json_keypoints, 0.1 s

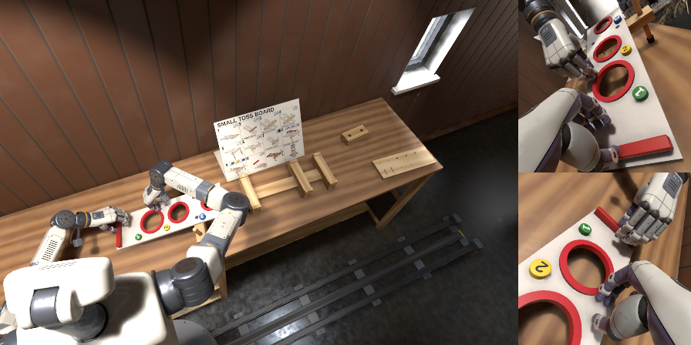R 534 -201 89, -5 -29 -96, 9 95 -30, 15, tips 15 31 125, 23 61 125, 6 62 126, -10 40 66, -21 39 59. L 526 -17 53, -5 -29 -95, -8 95 -29, 31, tips 16 -24 124, 21 -70 125, 4 -70 125, -12 -71 122, -28 -73 109. Base. Camera -194 -238 1362, 48 -27 -84, -41 -91 6
{"right": {"points": [539.9, -165.9, 203.9, 532.8, -217.8, 94.6, 536.0, -184.2, 84.1], "thumb": [14.6, 30.9, 124.8], "index": [23.2, 60.7, 125.1], "middle": [6.4, 61.8, 125.6], "ring": [-9.5, 40.0, 66.4], "little": [-21.3, 39.3, 59.5]}, "left": {"points": [532.0, 18.1, 167.9, 524.0, 7.0, 46.0, 528.1, -41.5, 60.7], "thumb": [16.1, -24.2, 124.2], "index": [20.9, -70.1, 125.3], "middle": [4.3, -70.1, 125.0], "ring": [-12.4, -70.8, 121.8], "little": [-27.5, -72.9, 108.9]}, "base": [0.0, 0.0, 0.000]}

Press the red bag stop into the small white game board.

{"right": {"points": [539.9, -169.3, 196.4, 531.6, -226.4, 88.6, 535.8, -182.4, 74.9], "thumb": [13.1, 23.7, 126.0], "index": [24.6, 68.0, 126.6], "middle": [6.7, 62.0, 125.6], "ring": [-9.6, 40.0, 66.5], "little": [-20.8, 39.4, 58.9]}, "left": {"points": [532.3, 15.8, 154.4, 523.8, 4.9, 32.5, 527.9, -44.3, 47.5], "thumb": [14.6, -22.7, 124.0], "index": [20.9, -70.0, 125.3], "middle": [4.4, -70.1, 125.1], "ring": [-12.4, -71.3, 121.7], "little": [-27.5, -73.1, 108.9]}}
